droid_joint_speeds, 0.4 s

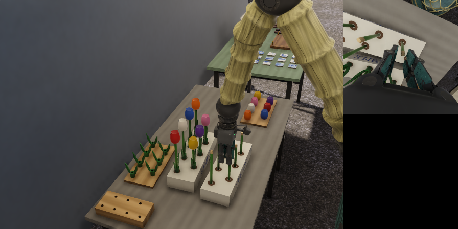R joints 151 5 -38 137 42 -22 -52, 424 -480 174, 0 0 -100, 41 91 0, 25. Torso joints 617. Base. Camera 619 574 1043, 1 -85 -53, -100 3 -5

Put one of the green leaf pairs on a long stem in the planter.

[0.12, -0.40, -0.21, -0.18, -0.18, -0.61, 0.21, 0.78, 0.000, 0.000, 0.000, 0.000]
